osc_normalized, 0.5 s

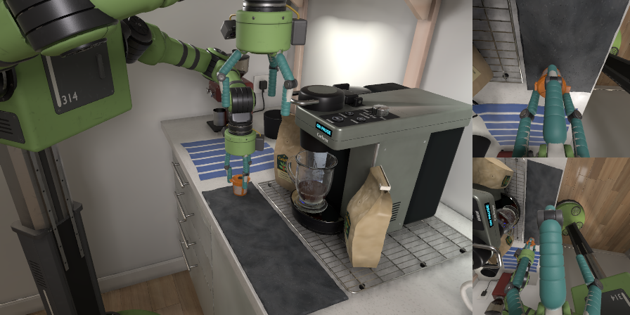R 492 22 357, 0 0 -100, 0 -100 0, 102. L 358 262 51, 1 -1 -100, -24 -97 0, 47. Camera 668 -485 533, -35 82 -46, 92 40 1

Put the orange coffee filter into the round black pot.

[0.000, 0.000, 0.000, 0.000, 0.000, 0.000, -1.00, -0.110, 0.504, 0.382, 0.019, -0.047, 0.469, 0.13]
